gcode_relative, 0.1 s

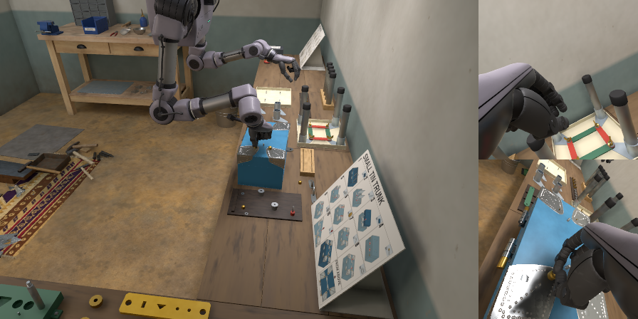R 307 -182 959, 0 0 -100, 32 95 0, 0, tips 14 42 106, 21 48 108, 5 44 66, -11 40 58, -27 38 54. L 440 258 1082, 41 -28 -87, -90 4 -44, 7, tips 15 -36 124, 21 -58 126, 5 -58 125, -11 -40 66, -27 -38 60. Base. Camera 388 -1298 1623, -11 83 -55, 99 13 0

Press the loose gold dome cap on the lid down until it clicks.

T1 G91 G1 X-0.8 Y0.5 Z0.5 A0.0 B0.0 C0.0 S0.4
T1 M100 (middle) 0.0 0.0 -1.0
T1 M100 (ring) -0.1 0.3 -0.9
T1 M100 (little) -0.1 0.3 -1.3
